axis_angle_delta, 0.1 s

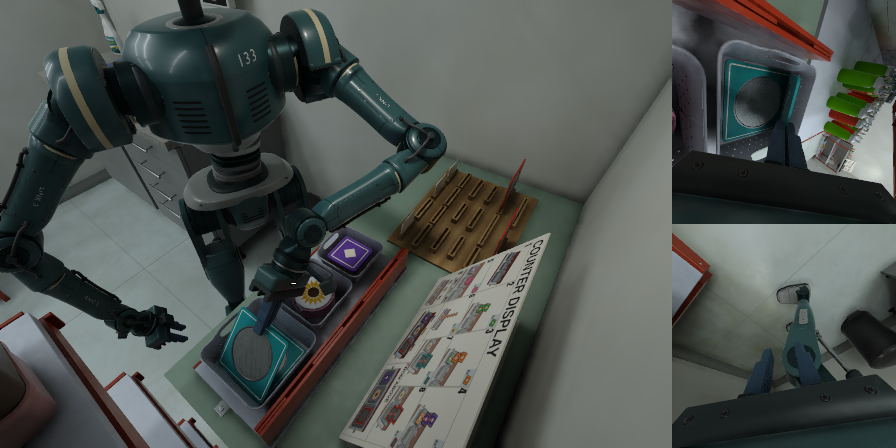R 114 -315 565, -7 41 -91, -100 2 8, 30. L 426 -83 933, 30 -64 -71, 30 -64 71, 2. Base. Camera 765 -76 1509, -64 30 -71, 45 89 -3

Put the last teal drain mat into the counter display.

right position: 0.0 0.0 0.0
left position: -0.1 0.1 -0.1; rotation: 0.76 0.65 0.06 0.4; gripper: 1.7
